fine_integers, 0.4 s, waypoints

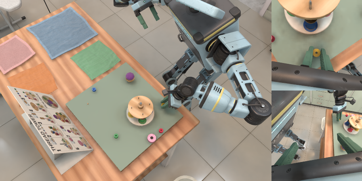R 326 -61 275, -21 74 -64, 83 48 28, 110. L 426 300 56, 42 -22 -88, -46 -89 0, 20. Base. Camera 816 772 1202, -22 -46 -86, -90 43 0
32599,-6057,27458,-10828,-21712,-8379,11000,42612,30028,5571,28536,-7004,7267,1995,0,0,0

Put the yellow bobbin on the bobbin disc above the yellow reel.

32608,-6078,27452,-10827,-21711,-8381,11000,45920,27815,12447,28509,-7085,7251,1005,67,47,0
